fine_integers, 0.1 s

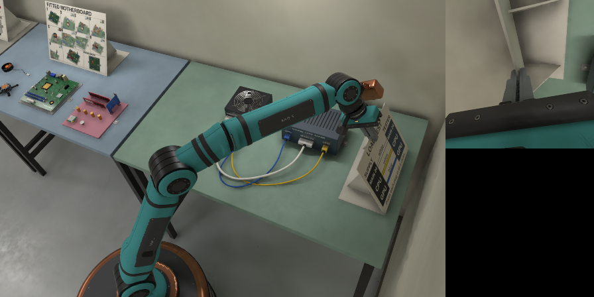R 944 -296 193, 29 -41 -86, -37 79 -50, 3. Base. Camera 200 -759 1227, 27 57 -78, 80 -58 -15
94351,-29550,19337,-6526,27854,-7155,254,0,0,0

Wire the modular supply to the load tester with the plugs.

93973,-29453,21146,-5820,28133,-7237,0,-3,-2,-2
